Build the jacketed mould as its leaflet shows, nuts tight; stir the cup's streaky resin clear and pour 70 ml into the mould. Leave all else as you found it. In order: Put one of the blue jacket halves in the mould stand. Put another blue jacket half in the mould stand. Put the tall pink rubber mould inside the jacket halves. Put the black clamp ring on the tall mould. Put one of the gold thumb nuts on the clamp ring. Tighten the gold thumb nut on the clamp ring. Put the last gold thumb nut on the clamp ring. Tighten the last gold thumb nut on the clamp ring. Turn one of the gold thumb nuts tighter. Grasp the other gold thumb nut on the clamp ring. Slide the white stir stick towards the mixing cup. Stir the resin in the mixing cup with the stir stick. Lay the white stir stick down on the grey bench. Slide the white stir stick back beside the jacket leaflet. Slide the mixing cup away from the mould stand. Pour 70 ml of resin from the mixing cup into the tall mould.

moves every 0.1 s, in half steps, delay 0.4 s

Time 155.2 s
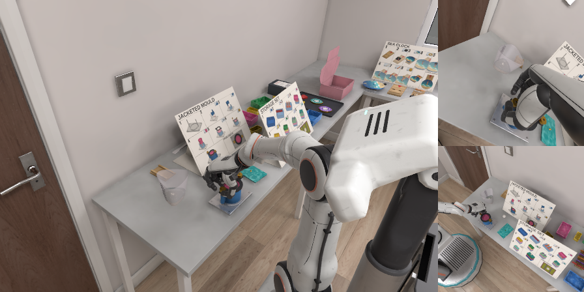C534 R503699463500600501421500561011t527545654i525591656m509562605r486557594l469555585e554587358

R541474552
R561490580
R570498593
R563506580
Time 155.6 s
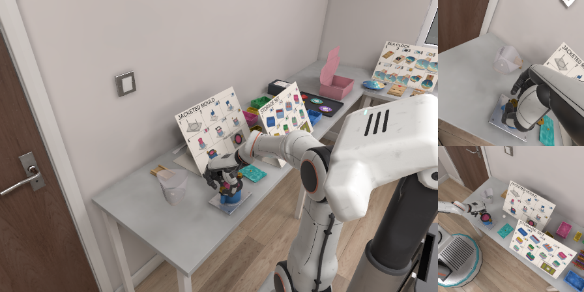C534 R503696464500600501421500561013t525542655i525591656m509562605r486557594l469555585e554587357

R541524552
R520530524
R507526507
R507514495
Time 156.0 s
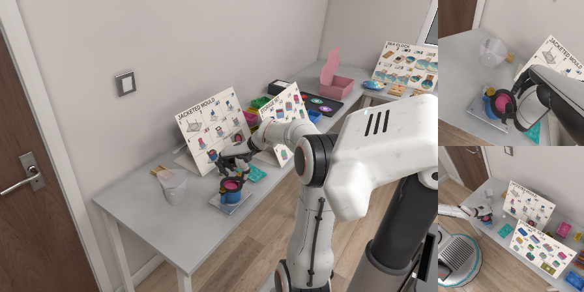C534 R516693481500600500421500561013t525542655i525591656m509562605r486557594l469555585e553588368

R518506484
R523500486
R516498503
R508498521i500499500
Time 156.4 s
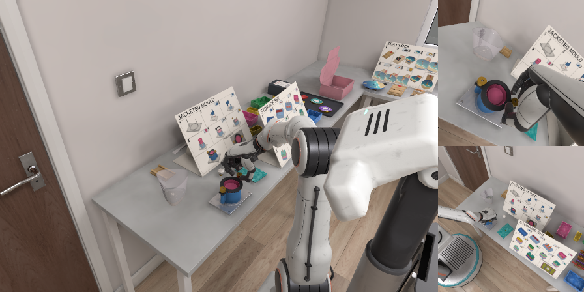C534 R520699485500600500421500561013t525542655i525591656m509562605r486557594l469555585e554590377

R514500527i500498500
R522500524
R529498517i500496500
R514500517i500495499
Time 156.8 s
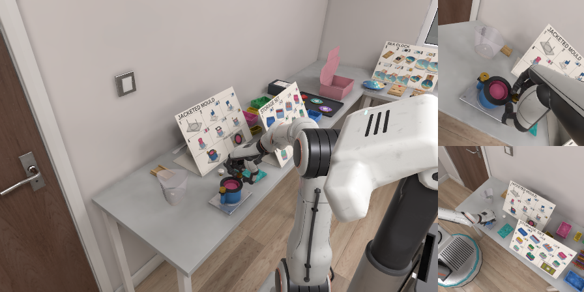C534 R523700484500600500421500561014t525542655i525593656m509562605r486557594l469555585e554589375

R477500532
R457500530i500495498
R472498503i500500499
R488496479i500501500
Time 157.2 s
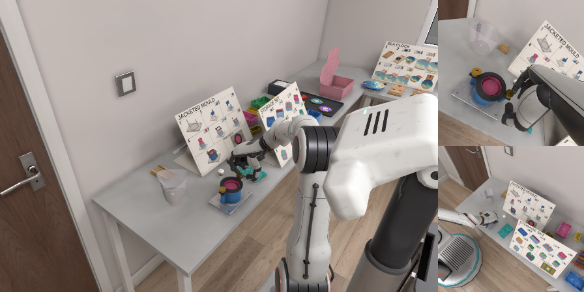C534 R527699489500600500421500561015t525542655i524595658m509562605r486557594l469555585e555590380

R487498471
R476500472
R470500479t505504498
R484500476t507507498
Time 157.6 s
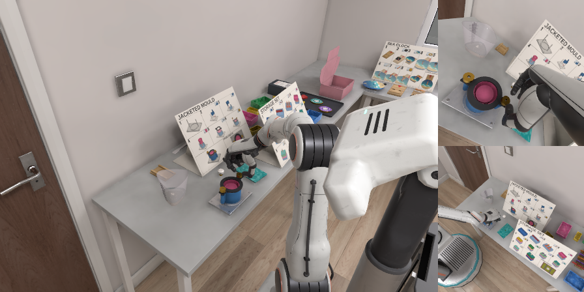C534 R522700493500600500421500561015t522540655i525590656m509562605r486557594l469555585e554592384

R519498466t506510497
R535498465t508511497
R525498490t503503499
R510500517t498498501
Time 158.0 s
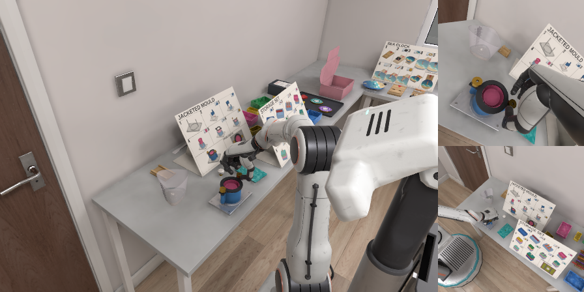C534 R519700489500600500421500561021t521535656i525591656m509562605r486557594l469555585e553590380

R514500525
R522500522
R531498515i500497499
R514500517i500496499
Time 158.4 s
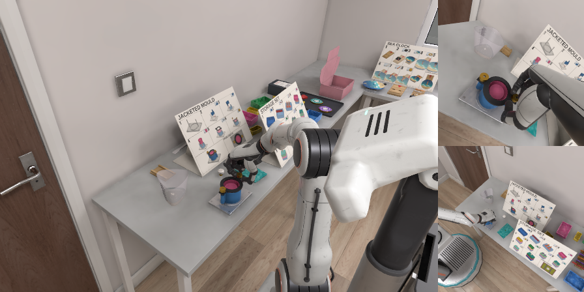C534 R523699485499600501421499561011t527545653i525593657m509562605r486557594l469555585e554589375

R477500532i500494498
R457500528
R472498501i500500499
R488496479i500501501
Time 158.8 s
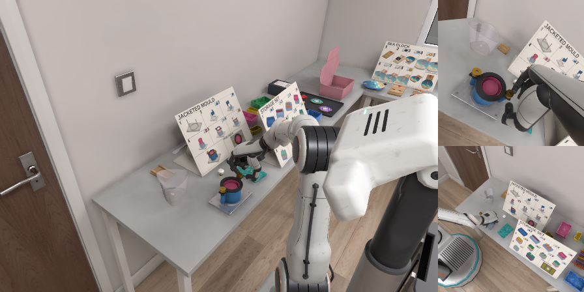C534 R527699489500600500421500561015t525542655i524595658m509562605r486557594l469555585e555590380

R484498472
R478498474t503503499
R470500481t505505499
R476500482t507508498i500500499
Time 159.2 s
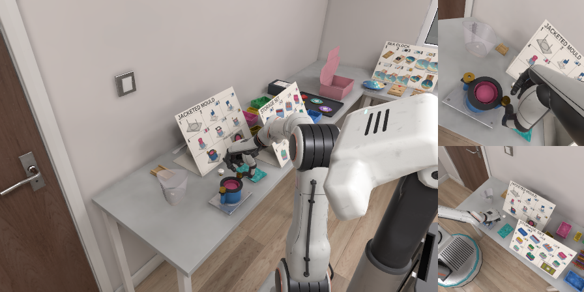C534 R522700493500600500421500561015t522539655i525590656m509562605r486557594l469555585e554592384

R498498478t507511497
R512498477t508513497
Rt509511496
Rt503503499
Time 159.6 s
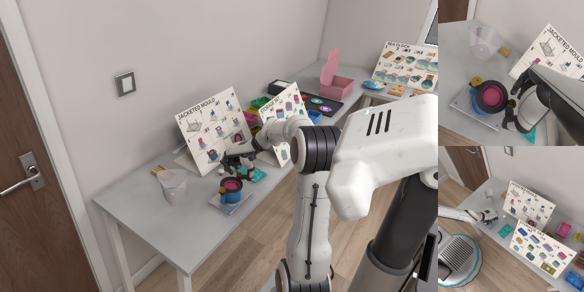C534 R519700489500600500421500561021t521534657i525591657m509562605r486557594l469555585e553591380

Rt498497501
Rt496495502
Rt497496501
hold
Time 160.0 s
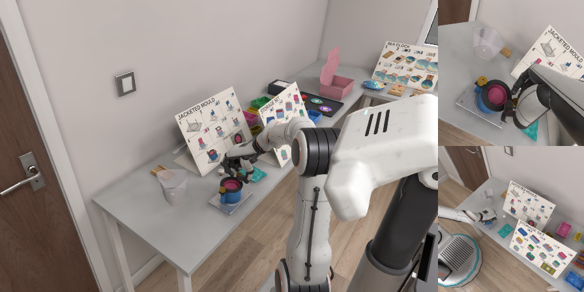C534 R520699486500600501421499561008t528547653i525591656m509562605r486557594l469555585e553590377

R502498498
hold
hold
hold
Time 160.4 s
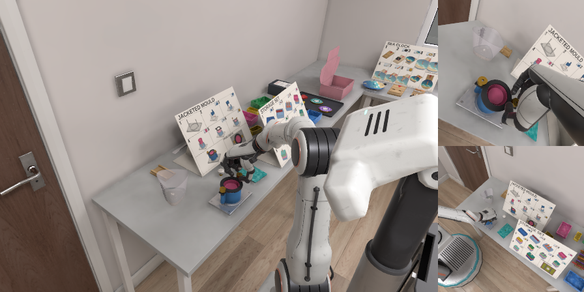C534 R520700486500600500421500561013t525543655i525591656m509562605r486557594l469555585e553590377

R511500511
R518502520t500504500i500498500
R515500515t499506500i500496500
Ri500496500
R500498500t500498500i501495500
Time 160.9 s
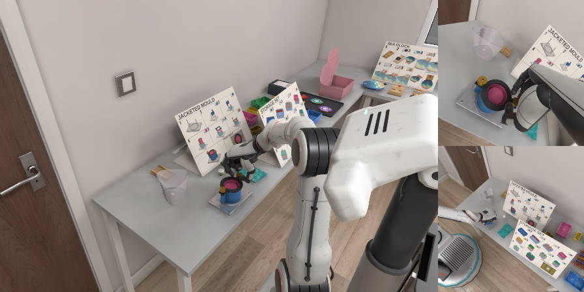C534 R520699486500600500421500561013t525542655i525591656m509562605r486557594l469555585e554590377

Rt500498500i500499500
Rt501506497i501493497m500500498r500500498l501501498
Rt501516493i502487493m500499495r500500496l501501496
Rt502521490i504481490r500500496
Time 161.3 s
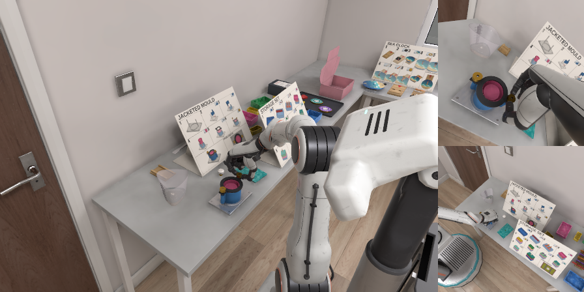C534 R523700488500600500421500561008t524546655i525588656m509562605r486557594l469555585e554590379

R500498498500504500500t502519491m500500495r500500496l501501496
R500498498500518500500t502520491i503481490m500500495r500500496l501501497
R500498498500532500500r500500496l501501497
R500498498500540500500i504482491m500500496r500501496l500501497
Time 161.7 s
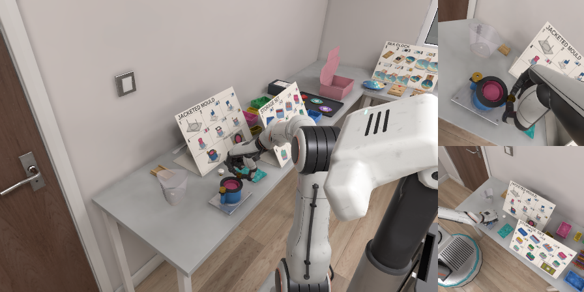C534 R523700489500600500421500561006t525546654i525586656m509562603r486557592l470556582e554590379

R500498498500540500500t504520491m500500496r500501496l500501497
R500498498500542498500
R500498498500542498500m500501496r500501496l500501497
R500498496500538498500
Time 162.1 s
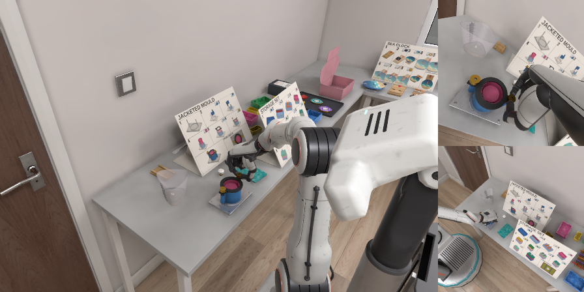C534 R523700488500600500430500571004t523547654i525585655m509561596r486557587l470557578e554590376

R500498498500534498500
R500498498500532498500t507520491m500502498r499502498l500501499
R500498498502532498500
R500498498500532498500
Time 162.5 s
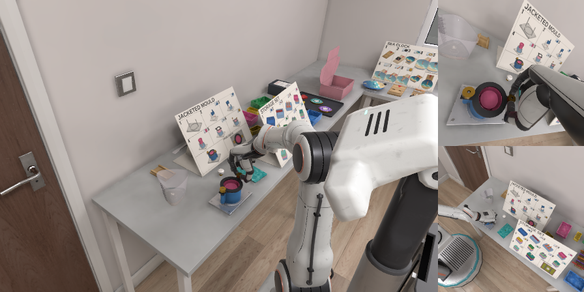C534 R523700488499600499455500589004t521548654i528585656m509562592r486558583l470558574e553588370

R500498498500532498500
R500500498500532498500
R500500498500534498500
R500498498498538498500
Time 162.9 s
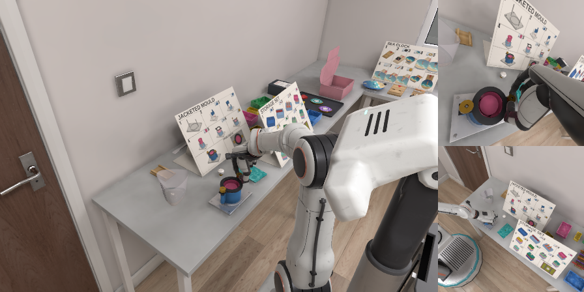C534 R523700488499600500479500598005t521548654i528585656m509564589r486560580l469560572e552588367

R500498498498542496500t508520490r500501500
R500498498500542496500
R500498498500542498500
R500498498500542498500
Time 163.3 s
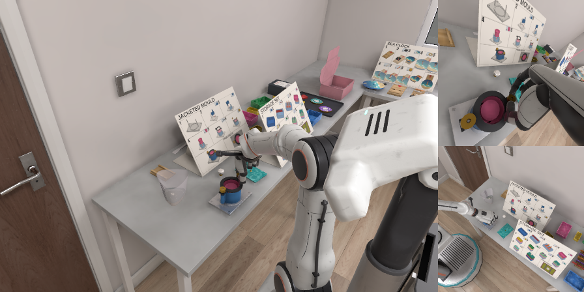C534 R523700488499600500502500600005t521548654i528585656m509564589r486560580l469560572e552588366

R500498498498538496500
R500498498498528498500
R500498498498518498500t509520490
R500498498498516498500
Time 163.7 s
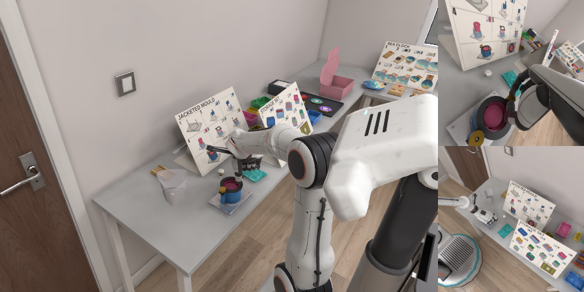C534 R523700488499600500533500594005t522548654i528585656m509564589r486561580l469560572e550588368

R500498498500516498500
R500498498500516500500
R500498498498520500500
R500498498498530500500
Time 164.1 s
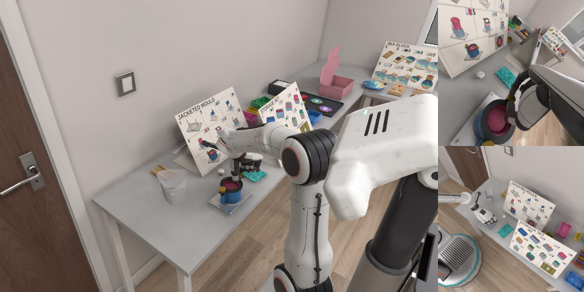C534 R523700487499600500552500586005t521548654i528585656m509564589r486561580l469560572e548589372

R500498498500540500500t511520490
R500498498500544500500
R502498498500498500500t512521490
Rt504518491
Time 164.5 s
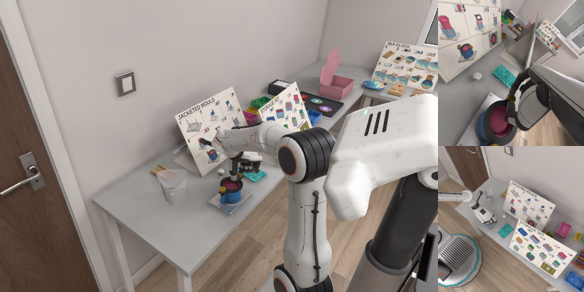C534 R523700487500600500561500579005t521548654i529585656m509564589r486561580l469560572e546590374

hold
hold
hold
R502498498500500500500
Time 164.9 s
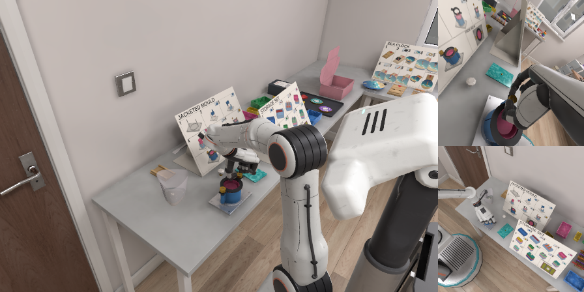C534 R522700488500600501574500568003t528550653i528584656m509564589r486561580l469560572e544591378

hold
hold
hold
hold
R500498498t502517492i501482490
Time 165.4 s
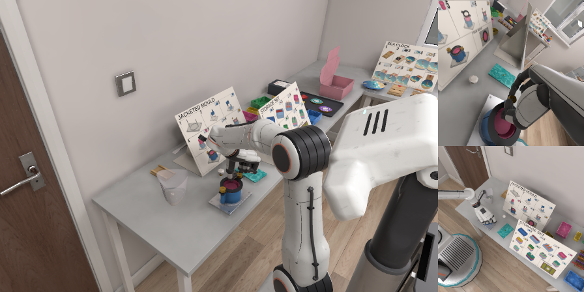C534 R522700488500600500571500571003t530550653i528584656m509564589r486561580l469560572e544590377

hold
R502498498
hold
Rt502515494i501484492
Rt501507498i500492497
Rt501500500i501500500
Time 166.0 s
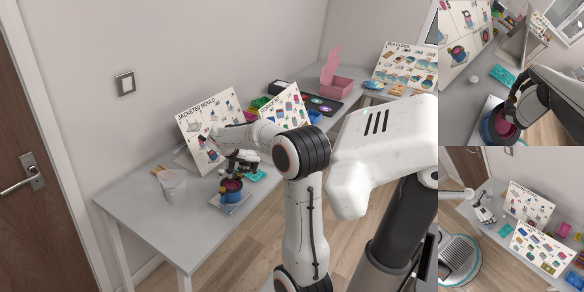C534 R522700488500600501571500571003t529550653i527584656m509564589r486561580l469560572e544590377

Rt501499500i501501500
Rt501499499i501501499
Rt500498499i500501499r501500500l499500500
Rt500497500i500503500
Rt497492502i498507500m500498507r500499502l501497504
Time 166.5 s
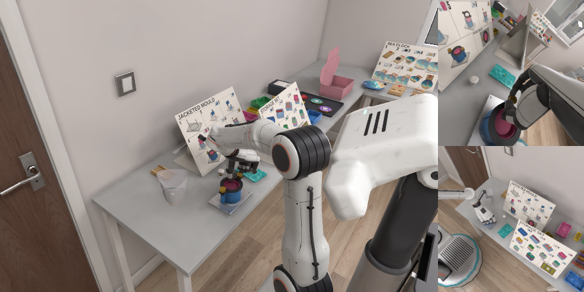C534 R522700488500600501570500571005t528549654i526585656m509564589r486561580l469560572e544590377

Rt497494501i498507500m500497510r499497509l502495505
Rt497496500i498504500m500498512r499499507l501498505
Rt498499500i499500500m499500509r499499504l501499503
Rm499501506r500500503l501500502
Rl501500502
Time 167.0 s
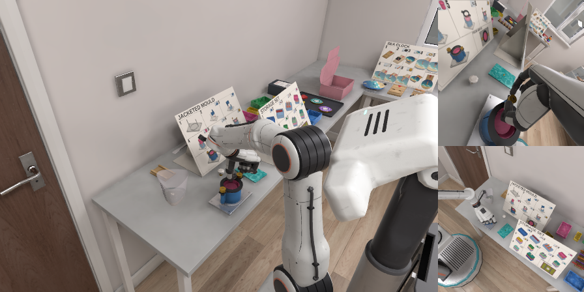C534 R522700488500600500571500571012t528544654i526590656m509563590r487560580l468559573e544590377

R502498498m500500502r500500503l500500502
R504498496r500500503l500500502
Rr500500503l500500502
Rl501500502
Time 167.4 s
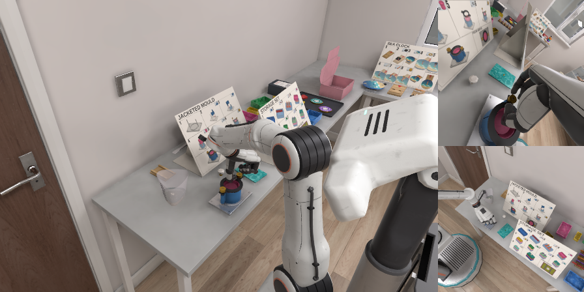C534 R522700488500600500571500571017t525540654i524594656m509562604r486558588l469556579e544590377

Rr500499502l501500503
hold
hold
R500482498
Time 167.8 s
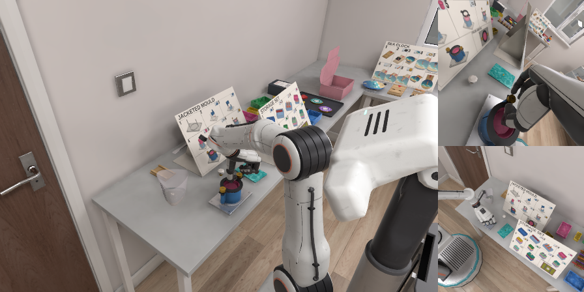C534 R522700488500600501571500571017t525540654i524594656m509561605r486558592l469556581e544590377

R499466494500494500500
R489466485500470500500
R482480474500444500500
R479490468500432500500
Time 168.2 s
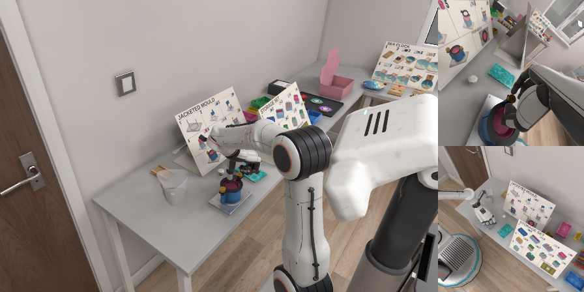C534 R522700488500600501571500571017t525540654i524594656m509561605r486557594l470556584e544590377

R477496468500430502500
R477498470500436502500
R480498472500440502500
R482498476500446504500
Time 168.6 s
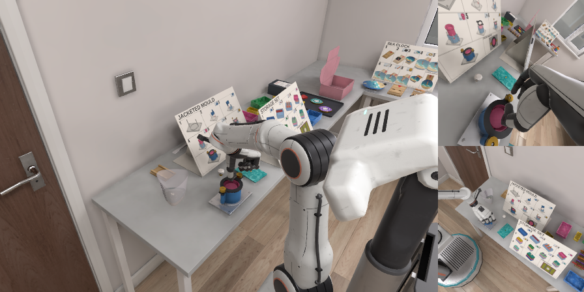C534 R520694485500600500554500584017t525540654i524594656m509561605r486557594l470556584e548588369

R486500481500454504500
R488500483502460502500
R488500481500462502500
R488498483500462502500
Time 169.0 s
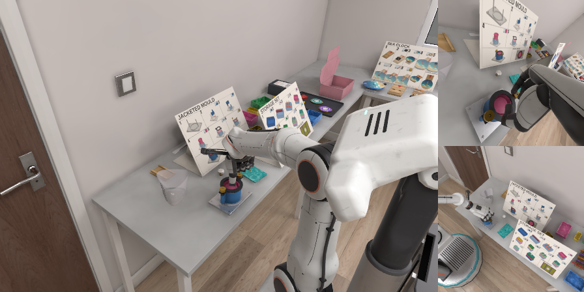C534 R515694478501600500508500600017t525540654i524594656m509561605r486557594l470556584e554587358

R488498483500462502500
R488500483500464502500
R488500483500462504500
R486502483498458502500
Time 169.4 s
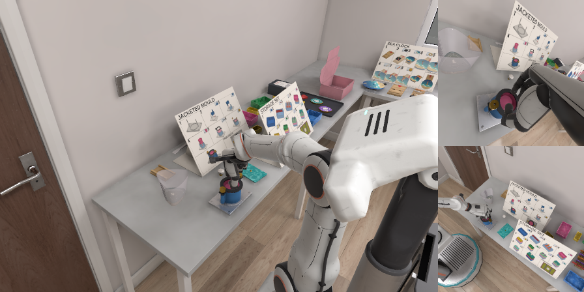C534 R512694474501600500476500597017t525540654i524594656m509561605r486557594l470556584e555587354

R484502480498456502500
R482504480498454502500
R487514485500462504500
R491526489500474504500
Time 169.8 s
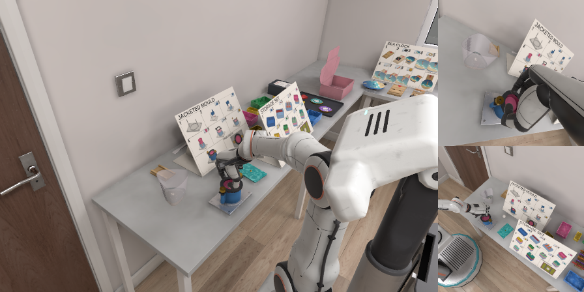C534 R509694471501600501449500586017t525540654i524594656m509561605r486557594l470556584e555588353

R497528492498486502500
R498520496
R500510498
hold
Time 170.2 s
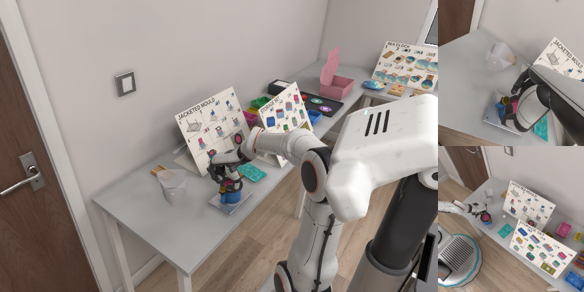C534 R506695467501600501425500566017t525540654i524594656m509561605r486557594l470556584e554587357

hold
hold
hold
hold
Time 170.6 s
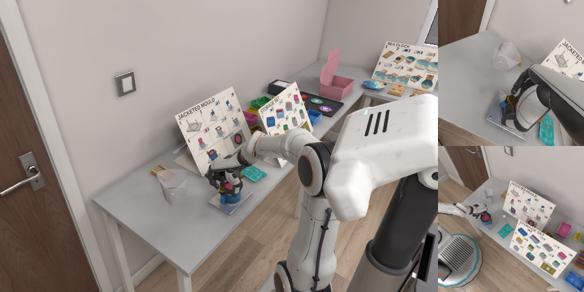C534 R505700466500600500421500561017t525540654i524594656m509561605r486557594l470556584e554588360

R498498500
hold
R500500500
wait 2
Rt500505500i500496500
R500498500
